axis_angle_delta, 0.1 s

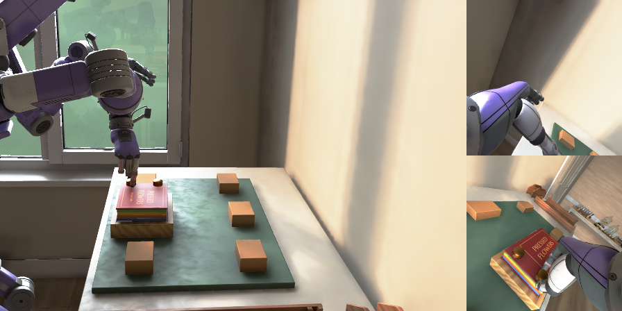R 430 -124 105, 0 0 -100, 4 -100 0, 9, tips 15 29 124, 15 64 126, 6 43 64, -10 42 57. L 504 267 309, 40 -80 -45, -90 -44 0, 96, tips 15 12 123, 21 -106 124, 4 -106 125, -13 -107 122. Base. Camera 262 -1482 625, 30 90 -31, 95 -30 5

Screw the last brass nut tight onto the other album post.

right position: 0.0 0.0 -0.1; rotation: 0.01 0.01 -1.00 28.0; gripper: 0.0; thumb: 0.2 1.2 -0.3; index: 0.2 -1.2 -0.3; middle: 0.0 0.0 0.0; ring: 0.0 0.1 -0.1
left position: 0.0 0.0 0.0
base: 0.0 0.0 0.0
